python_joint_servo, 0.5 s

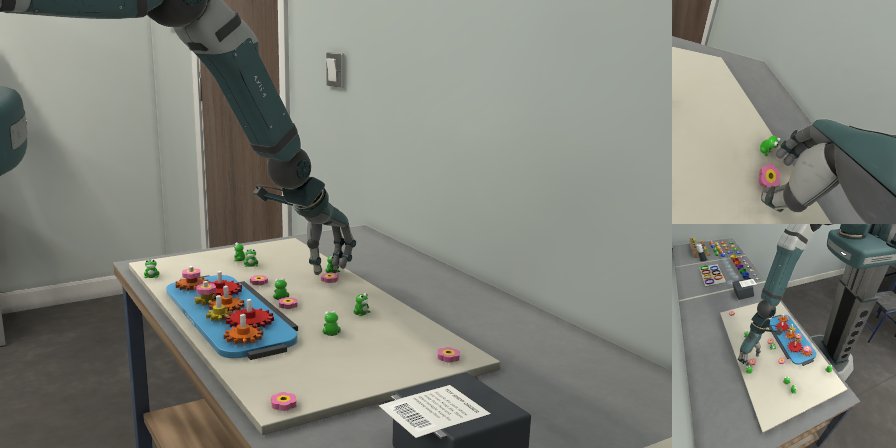R joints -27 80 68 -6 0, 650 321 49, 0 0 -100, 89 46 0, 43, tips 15 18 125, 24 76 126, 6 76 126. Torso joints 857. Base. Camera 212 -945 503, 32 91 -27, 94 -34 0
arm.servo_j([-0.475, 1.402, 1.189, -0.096, 0.000])
arm.gripper.move(0.043)
arm.move_thumb(0.015, 0.018, 0.125)
arm.move_index(0.024, 0.076, 0.126)
arm.move_middle(0.006, 0.076, 0.126)
torso.move(0.857)
base.move(0.000, 0.000, 0.000)

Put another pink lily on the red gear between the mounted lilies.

arm.servo_j([-0.475, 1.458, 1.137, -0.099, 0.000])
arm.move_middle(0.006, 0.077, 0.126)
